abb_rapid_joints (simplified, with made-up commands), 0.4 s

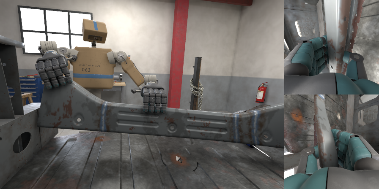R joints 41 -1 109 18 -98 14, 653 -32 1146, 63 42 -66, 72 0 69, 0, tips 0 -17 179, 43 8 183, 14 8 183, -14 8 183, -43 8 183. L joints 18 39 96 36 -49 6, 713 404 1031, 87 -9 -48, -48 1 -88, 3, tips 0 18 177, 43 -10 182, 14 -10 182, -14 -10 182, -43 -10 182. Torso joints 577. Camera 1314 246 1217, -97 16 -18, 15 99 4
T_ROB_R: MoveAbsJ [41.1,-1.2,108.5,18.2,-98.4,14.0], v10, fine, tool0;
T_ROB_R: g_MoveTo 0.0;
T_ROB_R: Set_thumb [0.0,-16.7,178.5];
T_ROB_R: Set_index [42.7,8.2,183.4];
T_ROB_R: Set_middle [14.2,8.2,183.4];
T_ROB_R: Set_ring [-14.2,8.1,183.3];
T_ROB_R: Set_little [-42.7,8.1,183.3];
T_ROB_L: MoveAbsJ [18.2,38.5,95.7,36.4,-49.4,6.5], v10, fine, tool0;
T_ROB_L: g_MoveTo 2.7;
T_ROB_L: Set_thumb [0.0,18.5,176.9];
T_ROB_L: Set_index [42.7,-10.0,181.8];
T_ROB_L: Set_middle [14.2,-10.0,181.8];
T_ROB_L: Set_ring [-14.2,-10.0,181.8];
T_ROB_L: Set_little [-42.7,-10.0,181.8];
Set_torso [576.8];

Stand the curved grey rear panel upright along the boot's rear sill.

T_ROB_R: MoveAbsJ [39.2,-1.8,108.5,17.8,-97.1,11.3], v100, fine, tool0;
T_ROB_R: Set_thumb [0.0,4.2,168.9];
T_ROB_R: Set_index [42.7,-2.8,178.7];
T_ROB_R: Set_middle [14.2,-2.8,178.7];
T_ROB_R: Set_ring [-14.2,-1.9,178.7];
T_ROB_R: Set_little [-42.7,-1.9,178.7];
T_ROB_L: MoveAbsJ [18.3,37.8,95.7,34.5,-50.2,7.3], v150, fine, tool0;
T_ROB_L: g_MoveTo 0.0;
T_ROB_L: Set_thumb [0.0,0.5,169.9];
T_ROB_L: Set_index [42.7,-4.7,179.3];
T_ROB_L: Set_middle [14.2,-4.7,179.3];
T_ROB_L: Set_ring [-14.2,-4.6,179.3];
T_ROB_L: Set_little [-42.7,-4.6,179.3];
Set_torso [620.0];
